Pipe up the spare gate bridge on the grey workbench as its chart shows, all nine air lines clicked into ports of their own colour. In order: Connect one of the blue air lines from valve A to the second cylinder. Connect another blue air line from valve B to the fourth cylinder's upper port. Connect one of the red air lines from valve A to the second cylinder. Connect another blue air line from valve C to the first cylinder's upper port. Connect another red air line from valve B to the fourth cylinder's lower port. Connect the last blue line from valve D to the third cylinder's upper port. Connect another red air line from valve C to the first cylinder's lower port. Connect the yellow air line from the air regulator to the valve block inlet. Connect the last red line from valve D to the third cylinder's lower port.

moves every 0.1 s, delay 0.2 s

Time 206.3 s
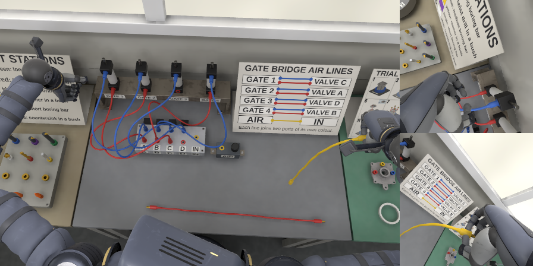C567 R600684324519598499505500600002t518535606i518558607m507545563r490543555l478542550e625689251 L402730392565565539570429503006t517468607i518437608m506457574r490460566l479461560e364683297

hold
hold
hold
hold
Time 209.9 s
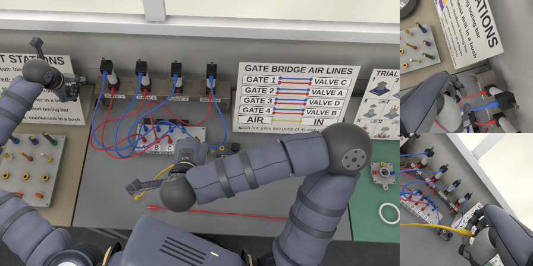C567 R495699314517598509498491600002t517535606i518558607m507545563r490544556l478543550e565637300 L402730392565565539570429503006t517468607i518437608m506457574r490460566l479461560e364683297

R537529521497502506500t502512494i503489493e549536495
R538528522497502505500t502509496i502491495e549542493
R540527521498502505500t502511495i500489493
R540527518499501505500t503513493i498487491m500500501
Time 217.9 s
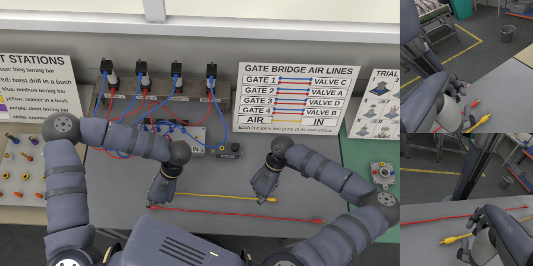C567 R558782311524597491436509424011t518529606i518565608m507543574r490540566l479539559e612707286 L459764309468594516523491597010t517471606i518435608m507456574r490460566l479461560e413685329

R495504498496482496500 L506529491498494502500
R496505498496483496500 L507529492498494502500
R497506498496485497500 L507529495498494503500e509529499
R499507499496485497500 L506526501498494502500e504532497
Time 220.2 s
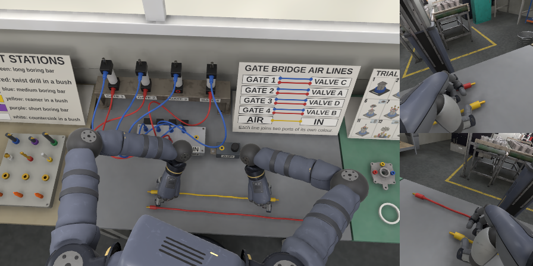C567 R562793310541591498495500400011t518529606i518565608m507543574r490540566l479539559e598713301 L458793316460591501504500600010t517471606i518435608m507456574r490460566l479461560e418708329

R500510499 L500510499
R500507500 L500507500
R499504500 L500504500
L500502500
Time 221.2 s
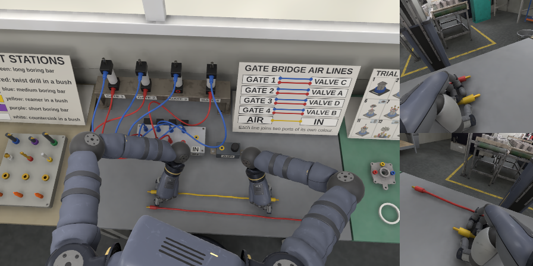C567 R563800310541591498495500400010t518529606i518565607m507543574r490540566l479539559e597716301 L457800317460591502505500600010t518471606i518435607m507456574r490460566l479461560e419712329

Rt500503500i501495500 Li500504501
Ri501495500 Li500504501
Ri499500500 Lt499500499i500502499
Rt500505497i501494497m500500499r500500498l500500499 Lt501492495i502509494m500500498r500499498l500500498
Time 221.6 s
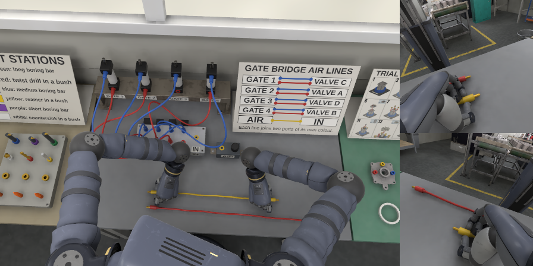C567 R563800310541591498495500400004t518533606i519560608m507543574r490540566l479539559e597716301 L457800316459591502505500600003t518467606i518440608m507456574r490460566l479461560e419712329

Rt501513492i502488492m500500497r500500497l500500497 Lt502484491i503515490m500500497r500500497
Rt502518489i504482488 L500500500m500500497l501500497
R500495500i504484490m500500497r500500497l500500497 L501495499t501488495i502512495m500500497r500500497
R499489499t501514493i503485493m500500497r500500497 L501489499t501491497i500508497m500500497r500500497l501499497
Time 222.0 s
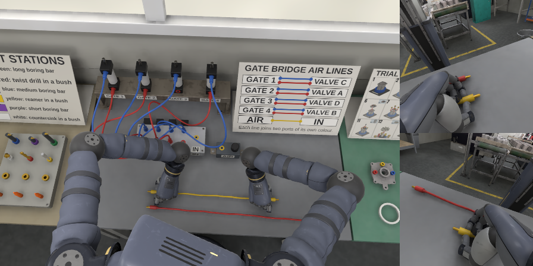C567 R563800310541591498495500400001t518535605i519558606m507544572r490540564l479539558e597717301 L457800317460591502505500600001t518465605i520442606m507456571r490460564l479461558e419713329

R498483500t501509496i502489496m500500497l501501498 L502483500t501492497i499507497m500500497
R497481500t501507497i502492497m500500497r500500497l501501498 L502481500t502492496i498507496m500500497r500500497l500500498
R497487500i502492496m500500497l500501498 L502488500m500500497l500500498
R499496500m500500497r500500497l500500498 L501496500m500500497r499500497l500500498
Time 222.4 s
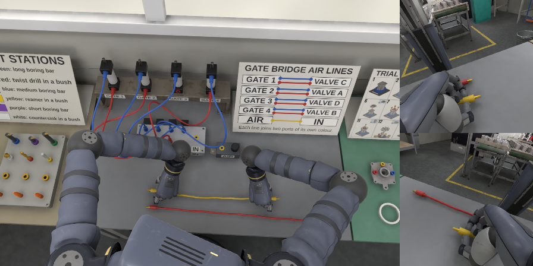C567 R563795310541591498495500400001t518535606i519557608m507544568r490540561l479540555e598715300 L457795317460591502505500600001t517465606i519442607m507456568r491460561l479460555e418710329

hold
Rm500501497r499501498l500501498 Lm500499498r500499498l500499498
hold
hold
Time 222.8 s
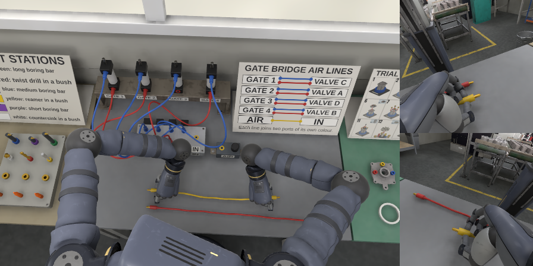C567 R562793310541591498495500400001t518534606i520557608m507544565r491540558l479540552e599713300 L458793317459591502505500600001t518466606i519443607m507456564r490460558l479460552e418708329

Rr500501499 Lm500499499r499498499l500499499
R499499500500501500500 L500498498
R498494503503504503500e505493498 L502489487502498497500
R497488506506506506500r500502499 L505478474504495495500
R496483506508508507500 L505468468506493492500
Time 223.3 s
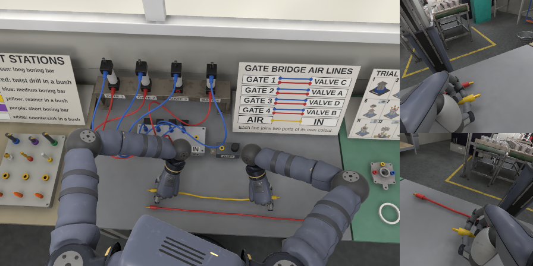C567 R562793310541591498494500400002t518534606i520557608m507545563r490542557l478542551e599713300 L458793316459591502505500600002t518466606i519443607m507455563r490458556l478458551e418708329

R495482507509509508500 L505462470508491490500
R495482508510510509500 L503457481508490489500t501489494i502509495r500499500
R496482509510510509500 L501454493508489489500t501487493i502511494
R496481509509510509500 L500455502509489489500t501485492i502512493e465468486
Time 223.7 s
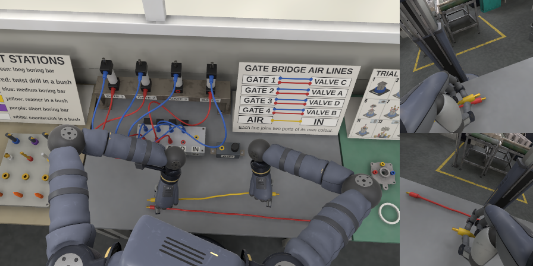C567 R560786313531595504482510402002t518534606i520557608m507545563r490543556l478542551e604708296 L460780304469595507495491599002t518466606i519443607m507455563r490458556l478458551e407699328

R495481508509510509500 L500459505509489488500t502484491i503514492e467471483
R495482508510509509500 L503471507509489488500t502485491e470482483
R495484508510509509500 L506484508509489488500t502488493i499511494
R496487509509510509500 L509496511509489488500t502489494i501510495r500499499
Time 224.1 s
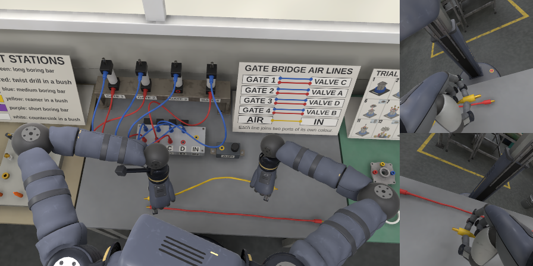C567 R558778317519597514465520408002t518534606i520557608m507545563r490543556l478542551e611703288 L461761304484597517476479595001t518465606i522443607m507455563r490457556l478458551e392686322

R496491509509510509500 L511506512509490488500t501493496i501507497m500500499
R495495508510509509500 L513510512509490488500
R495498508510509509500 L513511512509489488500t501491495i502508495
R496499508509510509500 L512511511509489488500t501489494i502510494m500500501
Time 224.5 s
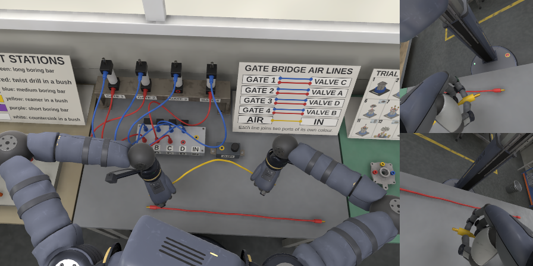C567 R555773321509596526449527418002t518534606i520557608m507545563r490543556l478542551e616702280 L466758309498596529457473586002t518465606i518442608m507455562r490456555l478458550e383685317

R496499508510510509500 L512511511509490488500t501487493i502512493
R495500508510509509500 L513511511510489488500t502485492i503513492
R495500508510509509500 L513511511510489488500t502483490i503515490
R495500507510510509500 L513510511510490488500t502482489i504517489
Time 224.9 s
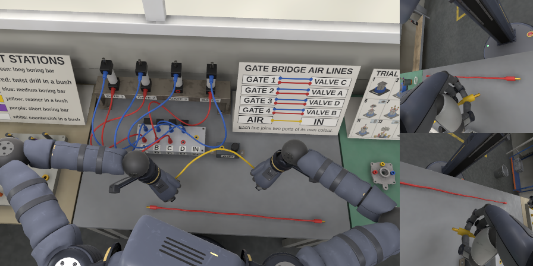C567 R553772326501592539434530431002t518534606i520557608m507545563r490543556l478542551e619702272 L472763315509590542439471574002t518465605i518443607m507455563r490456555l478458550e379690314

R496500508510510509500 L512511511510490488500t502482489
R496500508509509509500 L512511511509489488500t502480489i504518489
R495499508509509509500 L513511511509489487500
R495500508510510508500 L513511511510489488500e496552482
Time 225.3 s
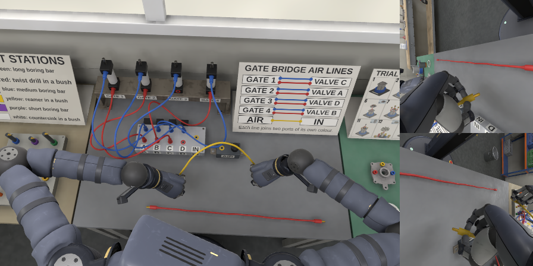C567 R551772330496585552421530446002t518534606i520557608m507545563r490543556l478542551e622702265 L478767320516581557423474558001t519465605i519443607m507454563r490456555l478458550e377700312

R495500507510510508500 L512511510510490489500e497557476
R497500505508507507500t502509495i501491494 L508509509508492491500e499545477
R498500503505505505500t502508496i500492495 L506506506506494493500e500533481
R498500503504504504500 L506505505505495495500t502483489i504517489e502534479
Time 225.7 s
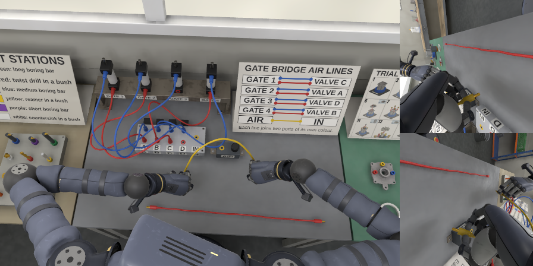C567 R548771334495576565411525463002t518534606i520557608m507545563r490543556l478542551e623702260 L484771326519569570411482542001t518464606i518442608m507454563r490456555l478458550e376720305

R498500504504504504500 L507504505505496495500t502482489i504518489e505545469
R498500504505504503500 L507504505505496495500t502486492i503515492m500500499e509556455
R498500503505504504500 L506505507505495494500t502485491i503515491e517560443
R498500503505505504500 L506506509505494494500t502483490i504517490e525557438
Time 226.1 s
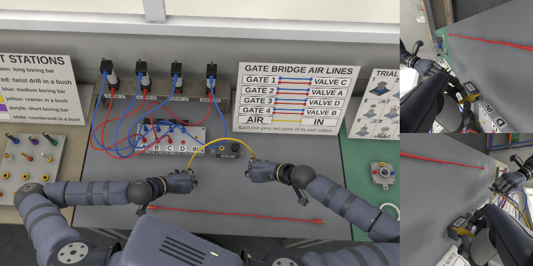C567 R548771336494571570407521471002t519534606i518557607m507545563r490543556l478542551e623702258 L487773329519562576407488533001t518464606i518442608m507454563r490456555l478458550e377737295

R498500504505505504500 L506506511506494494500t502481488i504519487e532550439
R497500504505505505500 L506506516506494494500e535539449
R497500506507507506500 L507505528505494495500e536527470
R496500507508508507500 L508503538505494495500m500500501e535519489
